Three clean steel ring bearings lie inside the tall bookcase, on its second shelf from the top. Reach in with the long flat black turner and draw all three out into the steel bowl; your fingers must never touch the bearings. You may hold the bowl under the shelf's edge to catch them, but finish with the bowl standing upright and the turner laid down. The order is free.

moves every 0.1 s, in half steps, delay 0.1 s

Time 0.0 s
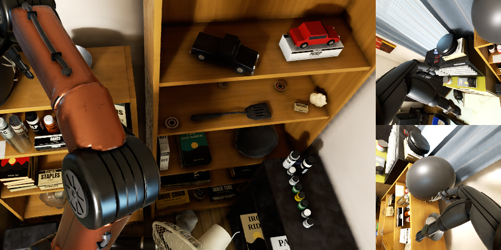C558 R425636365500600500418500557080t513490603i518589604m503590605r489590602e487598290 L354630301500600499583499444081t513510603i518411604m503411605r489410602e390596211

hold
Rm500499500
Ri498500500m500484499r500491501
Ri496500500m500463488r500464495
Ri496500500m501453468r502446473
Ri497500500m502464463r502456456
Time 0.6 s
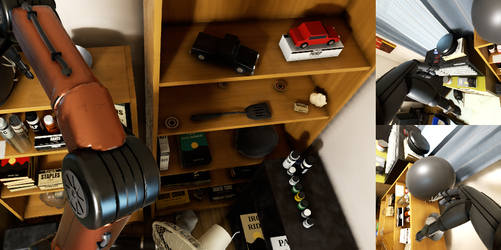C558 R425636365500600500418500557069t513490603i514589604m504553593r489554597e487598290 L354630301500600499583499444081t513510603i518411604m503411605r489410602e390596211

Rm501484473r502480460
Rr501497478
Rm500498494
Rt500501500i500499500m501499496r500500497 Lt500499500i500501500m500501500r500501500
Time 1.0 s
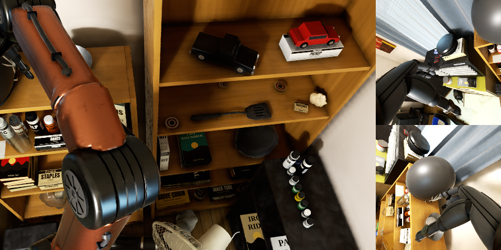C558 R425636365500600500418500557061t513489603i513589604m505537566r492534557e487598290 L354630301500600499583499444081t513510603i518411604m503411605r489410602e390596211

R508500501502502500500t500512501i500489501 L507498505502502500500t500489501i500512501m500512500r500512500
R520498502508504497500t500514501i500486501 L517498514508508499500i500514501
R543496506516508495500t500512501 L537498529516516500500t500486501i500513501m500512500r500512500
R567496510526512494500t500511501i500489501m500500498r500500499 L555496545524524502500t500488500i500511500m500512500r500512500
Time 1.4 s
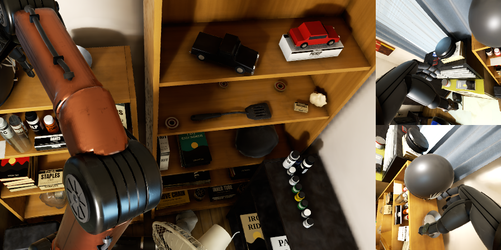C558 R429635367503600506419499559041t513502605i513576605m506536563r491534555e489598286 L358630305501600506579503439063t513499605i518425606m503422605r489422602e391596210

R590496514531516491500t500504500i500496500m500500499r500500501 L570494558530530501500t500488500i500511500m500512500r500512500
R602494516537518488500t500513499i500487499m500500499r500500499 L580492565534534499500t500489500i500510500m500512500r500512500
R606494518539518488500t500498500i499500500m500500501r500500501 L581494569536536499500t500489500i500511500m500512500r500512500
R608496520541520486500t500498500i500503500 L581496573538536500500t500490500i500506500m500505500r500505500
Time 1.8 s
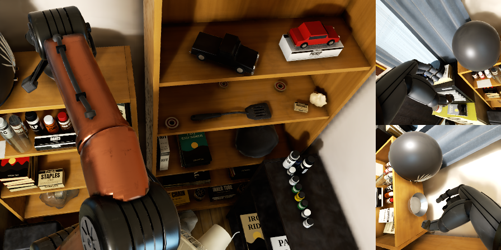C558 R451634371512594531427487567026t513512605i513566605m506536562r491534555e495601272 L374628320505596529562520424036t513485605i518438606m503437605r489437602e392595209

R606498520541520486500 L579496571536536501500t500497500i500505500m500505500r500505500
R606496520541520488500i500503500 L579494573536536499500t500497500m500503500r500503500
R606496520539520488500 L577498573536536499500t500497499i500505499m500503499
R608498520539520486500 L577502573536536501500t501486497i500509498m500505499
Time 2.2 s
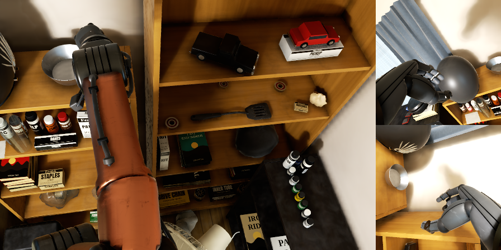C558 R475633376527579555436472571034t513507605i513572605m506536563r491534556e496604259 L392627336516585551540541418025t513480605i518443606m503442605r490442602e392596214

R606504520535520487500 L571516572528530503500t500499500i500500499m500501500
R602512520527520487500 L565538570521526506500i500497501
R598526519517522486500 L559560569513520511500i500495501
R596542517505522485500 L553578567505514516500
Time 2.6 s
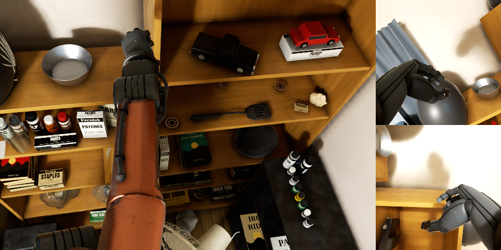C558 R498636380543563564444464574034t513507605i513572605m506536563r491534556e491602257 L407635351523577560521556420022t513478604i518443605m503443605r490442602e401596229

R596552515495522486500 L548588566502508518500t500501500
R594556513489524487500 L546594566500508518500
R591560511487524487500 L546594564500508520500
R589562512485524487500 L544598564500508520500
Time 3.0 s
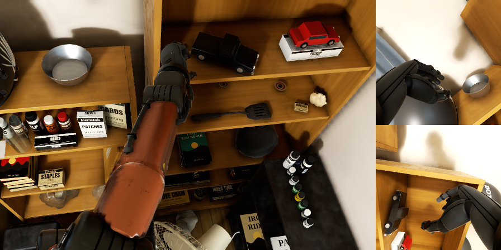C558 R519648383559562551454474585034t513507605i513572605m506536563r491534556e485597269 L418655366516579559507558419023t513478604i518443605m503443605r490442602e416604248

R589560512485524487500 L546596564500508518500e568564582
R591562511487524487500 L546594566500506518500
R592562513487524487500 L540582566500506516500
R592562513485524487500 L533568569499506512500
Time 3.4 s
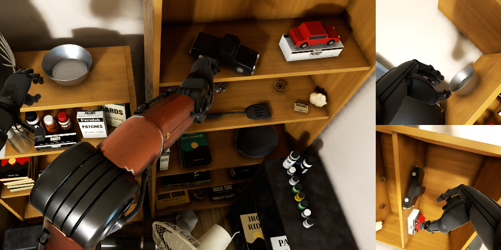C558 R540662385573561532468488594034t513507605i513572605m506536563r491534556e481596290 L427675380508581557494558419023t513479604i518443605m503443605r490442602e428619265

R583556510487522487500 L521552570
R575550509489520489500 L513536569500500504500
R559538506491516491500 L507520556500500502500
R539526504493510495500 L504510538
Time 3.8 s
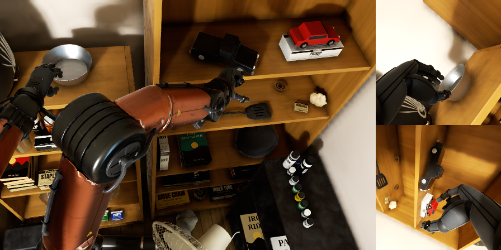C558 R556673387581557516482498598034t513507605i513572605m506536563r491534556e482601308 L431685395506582557491557418023t513479604i518443605m503443605r490442602e426633276

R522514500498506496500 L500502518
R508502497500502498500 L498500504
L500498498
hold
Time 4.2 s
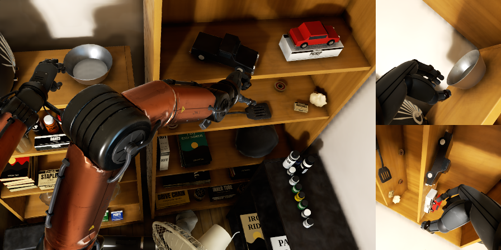C558 R559675386582556513484500599034t513507605i513572605m506536563r491534556e483603311 L431685397506582557491557418023t513479604i518443605m503443605r490442602e425636278

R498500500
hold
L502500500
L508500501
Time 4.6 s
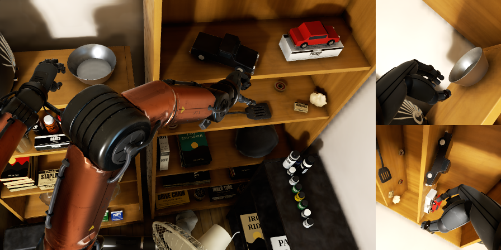C558 R559675387582556513484500599034t513507605i513572605m506536563r491534556e483603311 L432685397506582557491557418023t513479604i518443605m503443605r490442602e425636278

L520502504500502500500
L537506509500504500500
L549508511502506500500
L553508513502506500500
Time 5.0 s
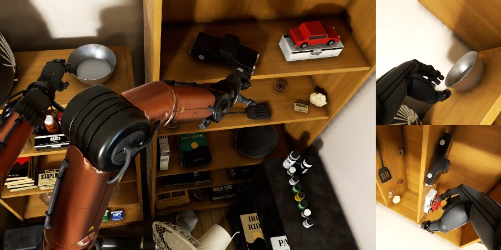C558 R559675386582556513484500599034t513507605i513572605m506536563r491534556e483603311 L439686399508582557489558419023t513479604i518443605m503443605r490442602e427639280

L545510512500506500500
L527512509
L513516509
L507522509
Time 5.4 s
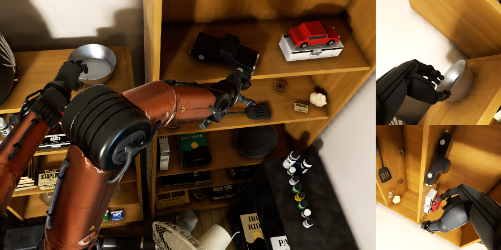C558 R559675386582556513484500599034t513507605i513572605m506536563r491534556e483603311 L446689401509582557486557419023t513479604i518443605m503443605r490442602e428645282

L503526510
L501528512
L501528512
L501526510
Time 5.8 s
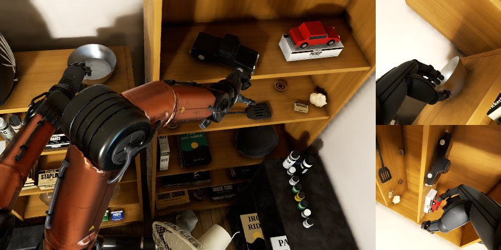C558 R559675387582556513484500599034t513507605i513572605m506536563r491534556e483603311 L447696404509582557486557419023t513479604i518443605m503443605r490442602e428651284

L499522508
L501516506
L500510504
hold
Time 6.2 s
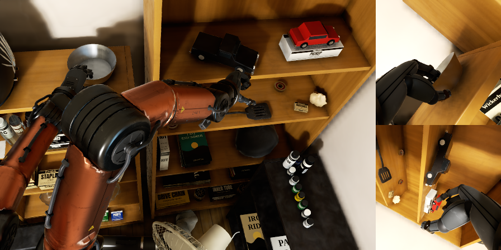C558 R559675387582556513484500599034t513507605i513572605m506536563r491534556e483603311 L447699405509582557486558419023t513479604i518443605m503443605r490442602e427656286

hold
hold
hold
hold
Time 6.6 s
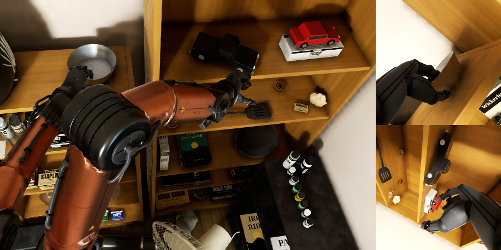C558 R559675386582556513484500599034t513507605i513572605m506536563r491534556e483603311 L447700405509582557486558419023t513479604i518443605m503443605r490442602e427656286

L500498498
hold
hold
Lt500499500i500501500m500501500r500502500
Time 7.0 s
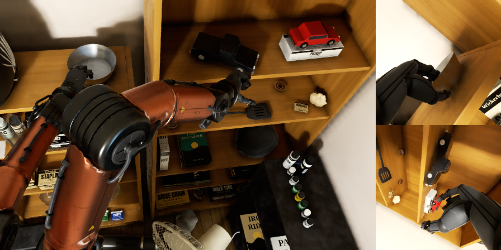C558 R559675387582556513484500599034t513507605i513572605m506536563r491534556e483603311 L447699405509582557487558419023t513479604i518443605m503443605r490442602e427656285

Lt500495500i500505500m500505500r500505500
Lr500505500
Lt500495500i500505500m500505500r500505500
Lt500496500i500505500m500505500r500505500
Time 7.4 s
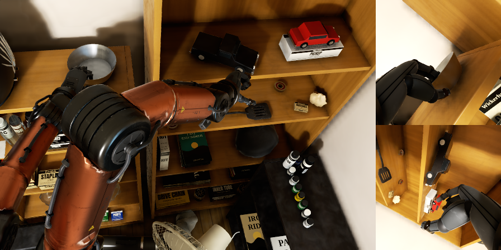C558 R559675387582556513484500599034t513507605i513572605m506536563r491534556e483603311 L447699405509582557486558419014t513474604i518447605m503448605r490447602e427656285

Lt500496500i500505500m500505500r500506500
Lt500496500i500506500m500505500r500500499
Lt500496500i500506500m500505500
Lt500496500i500506500m500505500
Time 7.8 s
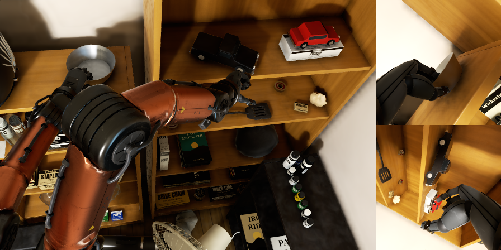C558 R559675387582556513484500599034t513507605i513572605m506536563r491534556e483603311 L447699405509582557486558419004t513469604i518453606m503454606r489449602e427656285

Lt500495500i500501499m500505500r500499500
Lt500497500m500501500
Lt501487495i499510496m500504498
Lt503475487i498518493m501508495r500502499
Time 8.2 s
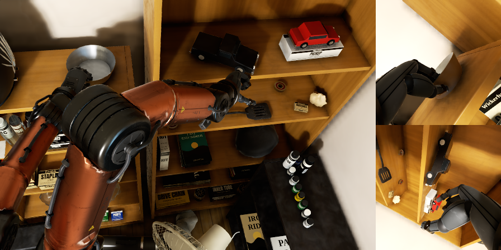C558 R559675386582556513484500599034t513507605i513572605m506536563r491534556e483603311 L447699405509582557486558419000t513467605i518454605m503456606r489448602e427656285

Lt504468481i498523489m501511493r500504499
Lt504470482
Lt504470482i497523489m500512493
Lr501502499
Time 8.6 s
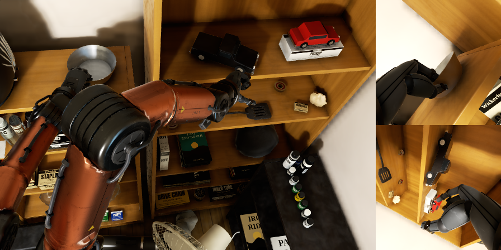C558 R559675387582556513484500599034t513507605i513572605m506536563r491534556e483603311 L447700405509582557486557419000t513465604i518456606m505456605r489451601e427656285

Lr501502499
L500498500
hold
hold
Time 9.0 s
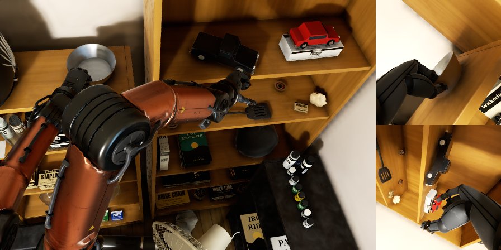C558 R559675387582556513484500599034t513507605i513572605m506536563r491534556e483603311 L447699405509582557486557419000t513466604i517456606m504457605r490452601e427656285

hold
hold
hold
hold
